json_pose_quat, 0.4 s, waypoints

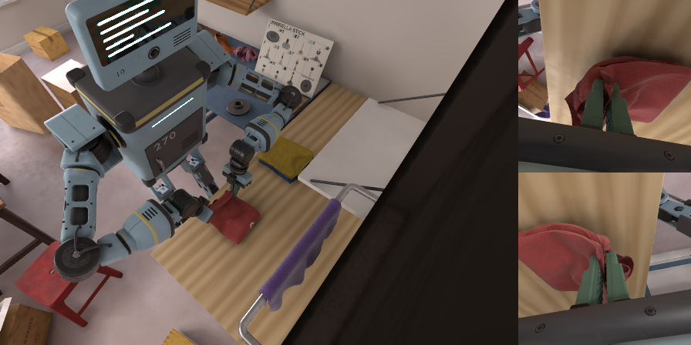R 303 -95 877, -6 36 -93, -100 -5 4, 7. L 310 38 868, -3 -33 -94, 100 4 -4, 6. Base. Camera 809 -341 1854, -40 43 -81, 77 64 -4
{"right": {"position": [0.303, -0.095, 0.877], "rotation": [0.113, -0.711, 0.678, 0.148], "gripper": 0.007}, "left": {"position": [0.310, 0.038, 0.868], "rotation": [0.107, 0.682, 0.711, -0.133], "gripper": 0.006}, "base": [0.000, 0.000, 0.000]}

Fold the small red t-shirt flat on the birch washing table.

{"right": {"position": [0.329, -0.095, 0.906], "rotation": [0.095, -0.712, 0.676, 0.165]}, "left": {"position": [0.332, 0.039, 0.893], "rotation": [0.093, 0.685, 0.705, -0.159], "gripper": 0.000}}
